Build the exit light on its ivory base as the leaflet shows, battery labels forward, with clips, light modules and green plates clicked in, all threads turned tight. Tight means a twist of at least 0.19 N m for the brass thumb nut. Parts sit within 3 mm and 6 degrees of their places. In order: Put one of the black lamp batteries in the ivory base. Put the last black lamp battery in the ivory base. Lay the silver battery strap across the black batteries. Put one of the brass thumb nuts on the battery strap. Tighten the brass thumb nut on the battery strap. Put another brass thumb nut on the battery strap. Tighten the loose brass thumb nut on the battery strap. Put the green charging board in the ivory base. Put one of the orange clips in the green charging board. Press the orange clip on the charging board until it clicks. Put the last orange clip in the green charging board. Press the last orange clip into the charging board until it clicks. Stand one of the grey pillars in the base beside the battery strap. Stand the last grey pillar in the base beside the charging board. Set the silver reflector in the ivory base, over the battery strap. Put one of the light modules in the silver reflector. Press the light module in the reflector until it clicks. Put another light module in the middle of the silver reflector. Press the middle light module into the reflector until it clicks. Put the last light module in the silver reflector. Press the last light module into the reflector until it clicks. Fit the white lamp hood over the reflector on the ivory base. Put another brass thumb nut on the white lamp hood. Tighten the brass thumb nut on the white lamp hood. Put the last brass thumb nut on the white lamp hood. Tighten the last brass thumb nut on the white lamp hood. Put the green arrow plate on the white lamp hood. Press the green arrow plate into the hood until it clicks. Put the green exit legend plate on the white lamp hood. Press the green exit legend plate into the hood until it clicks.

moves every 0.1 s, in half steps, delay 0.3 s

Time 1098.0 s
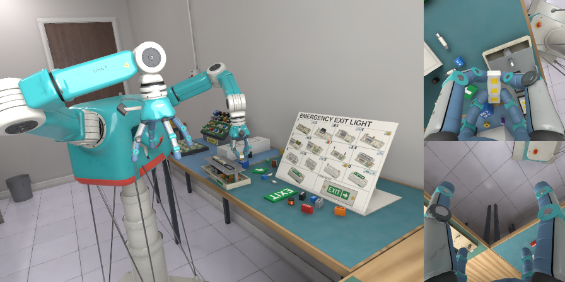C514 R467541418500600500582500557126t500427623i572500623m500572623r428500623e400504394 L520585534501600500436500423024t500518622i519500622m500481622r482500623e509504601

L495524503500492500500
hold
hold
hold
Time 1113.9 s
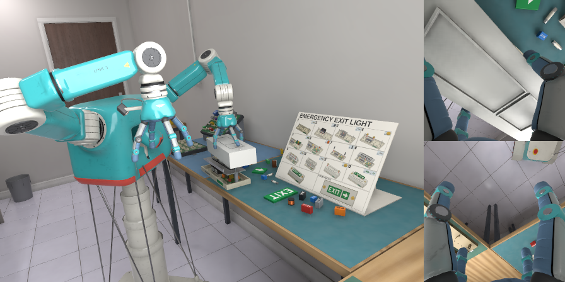C514 R467542417500600500582500557126t500427623i572500623m500572623r428500623e400504394 L512575540500600500595500530104t500557624i604500600m500440626r398500602e502488604

hold
B496500503
B483500510
L495494503 B469499520
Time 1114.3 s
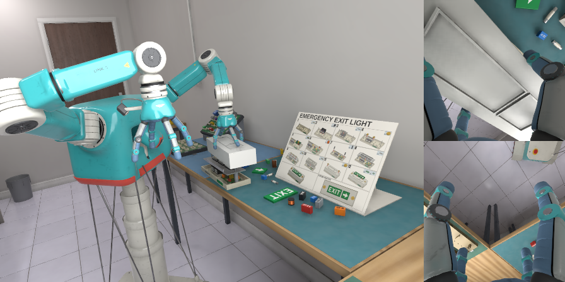C514 R467542417500600500582500557126t500427623i572500623m500572623r428500623e400504394 L512575540500600500595500530104t500557624i604500600m500440626r398500602e502488604

B460500526
R495494503 B460501526
B470501525
L504500500 B485502519
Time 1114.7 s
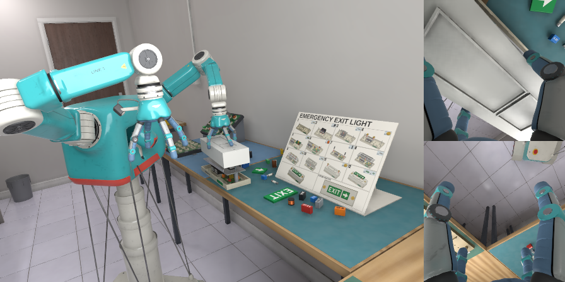C514 R462542422500600500580500560126t500427623i572500623m500572623r428500623e397504396 L502575546500600500594500533104t500557624i604500600m500440626r398500602e493488609

R506502499
hold
hold
hold
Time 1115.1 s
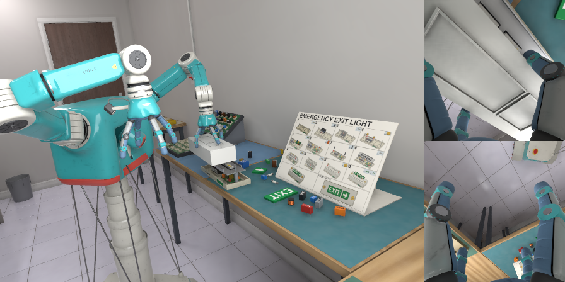C514 R458541428500600500577500563126t500427623i572500623m500572623r428500623e393504399 L492575554500600499593500538104t500557624i604500600m500440626r398500602e477488616

hold
R502498499
hold
hold
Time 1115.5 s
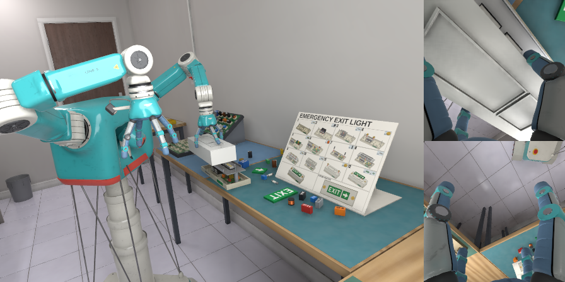C514 R458542428500600500577500564126t500427623i572500623m500572623r428500623e393504399 L491575554500600500592500538104t500557624i604500600m500440626r397500602e476488617

hold
L500510496 B500500500
L502522490
L501516493
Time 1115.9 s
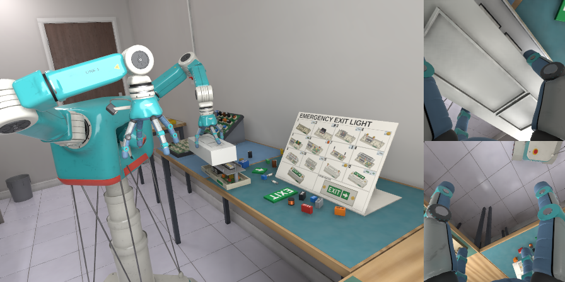C514 R458541428500600500577500564126t500427623i572500623m500572623r428500623e393504399 L491575554500600500592500538104t500557624i604500600m500440626r397500602e476488617

hold
hold
hold
hold
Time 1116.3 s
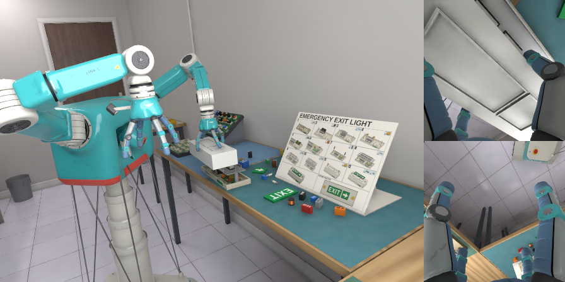C514 R458542428500600500577500564126t500427623i572500623m500572623r428500623e393504399 L492578553500600500592500538104t500557624i604500600m500440626r397500602e477490615

L514496506
L529496515501500497500
L541496520
L544500521501500497500
